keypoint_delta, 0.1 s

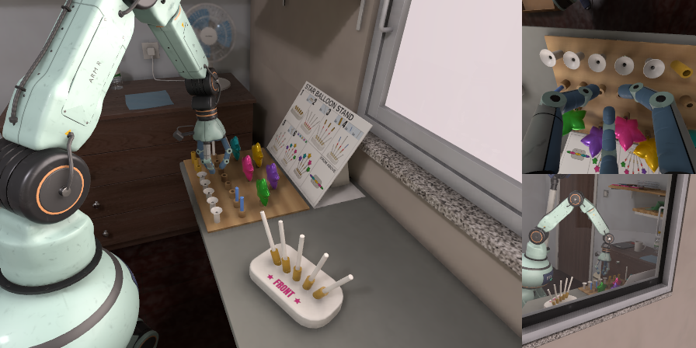R -126 538 842, 10 98 -15, 12 14 98, 30, tips 0 -23 147, 20 11 146, -20 12 147. Base. Camera 652, 2 56 83, 100 -3 0

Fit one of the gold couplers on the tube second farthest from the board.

R480503543485505509494501517t500500500i501500501m500500500 B500500500
